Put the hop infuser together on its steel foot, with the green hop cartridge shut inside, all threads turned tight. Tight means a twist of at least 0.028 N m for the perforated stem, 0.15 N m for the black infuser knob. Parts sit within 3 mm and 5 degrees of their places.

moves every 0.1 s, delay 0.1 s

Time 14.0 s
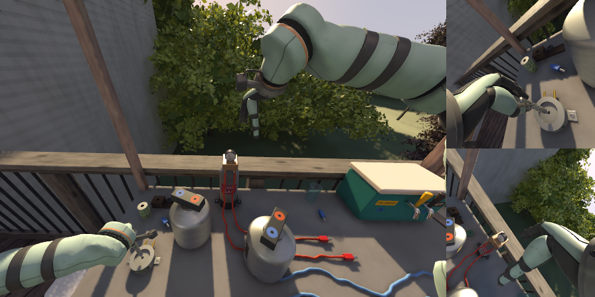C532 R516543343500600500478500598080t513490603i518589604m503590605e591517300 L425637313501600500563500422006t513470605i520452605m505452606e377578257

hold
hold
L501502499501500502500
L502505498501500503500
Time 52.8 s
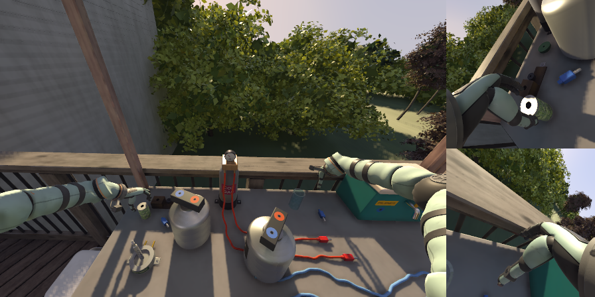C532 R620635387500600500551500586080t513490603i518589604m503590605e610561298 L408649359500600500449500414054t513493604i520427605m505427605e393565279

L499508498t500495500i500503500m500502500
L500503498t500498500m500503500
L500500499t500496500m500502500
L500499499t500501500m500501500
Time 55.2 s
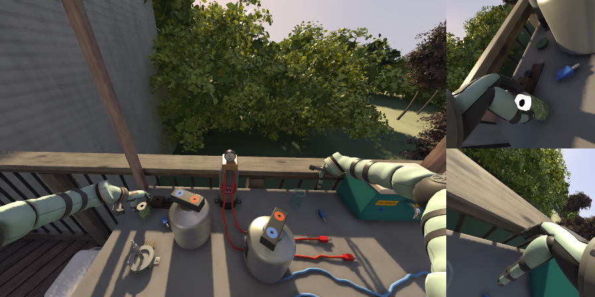C532 R620635387500600500551500586080t513490603i518589604m503590605e610560298 L408652359500600500449500414035t513485605i520439606m505438605e391572276

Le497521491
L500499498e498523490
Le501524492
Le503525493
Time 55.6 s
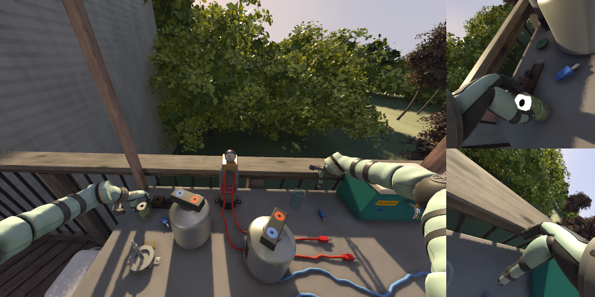C532 R620635387500600500551500586080t513490603i518589604m503590605e610561298 L408652359500600500449500414035t513485605i520439606m505438605e390581272

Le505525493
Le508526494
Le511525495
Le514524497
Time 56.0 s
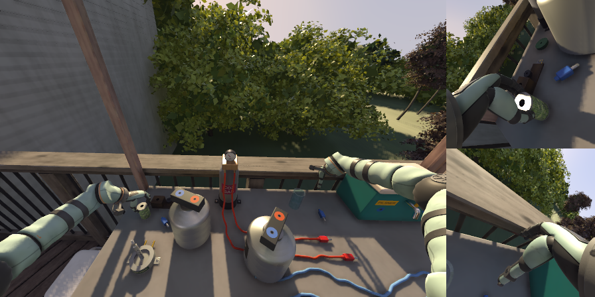C532 R620635387500600500551500586080t513490603i518589604m503590605e610561298 L408652359501600500449500414035t513485605i520439606m505438605e392592269

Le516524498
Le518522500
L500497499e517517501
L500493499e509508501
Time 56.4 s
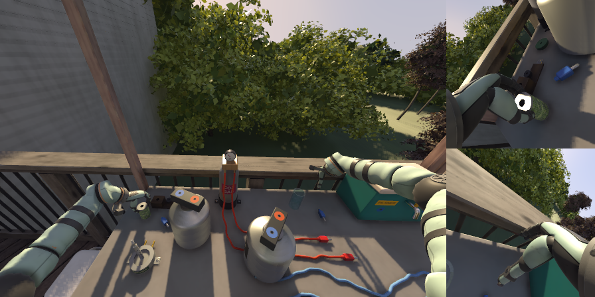C532 R620635387500600500551500586080t513490603i518589604m503590605e610561298 L408652359501600500449500414035t513485605i520439606m505438605e399601268

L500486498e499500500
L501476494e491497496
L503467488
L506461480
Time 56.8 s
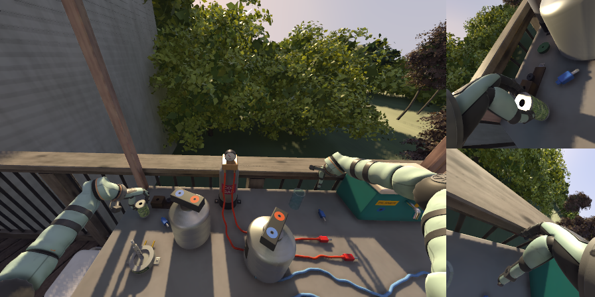C532 R620635387500600500551500586080t513490603i518589604m503590605e610560298 L408643356500600500449500414035t513485605i520439606m505438605e395601264

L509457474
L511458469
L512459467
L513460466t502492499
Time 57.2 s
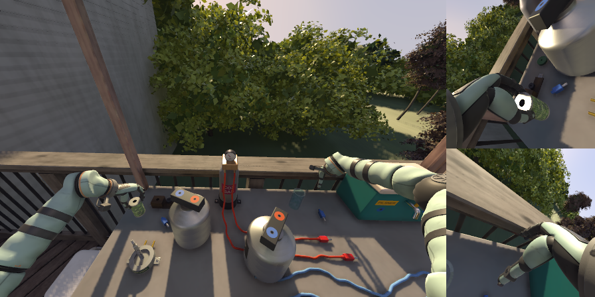C532 R620635387500600500551500586080t513490603i518589604m503590605e610561298 L413625344500600501449501414035t513485605i520439606m505438605e386598256

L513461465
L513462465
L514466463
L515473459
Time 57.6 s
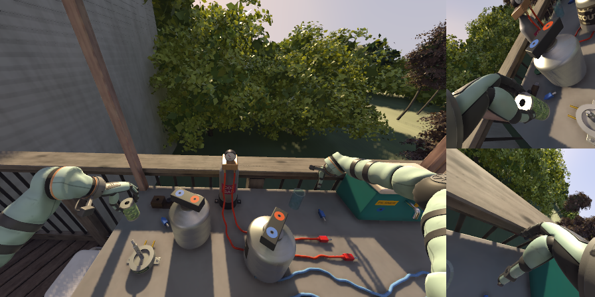C532 R620635387500600500551500586080t513490603i518589604m503590605e610561298 L419609329500600501449501414035t514486605i520439606m505438605e379594248

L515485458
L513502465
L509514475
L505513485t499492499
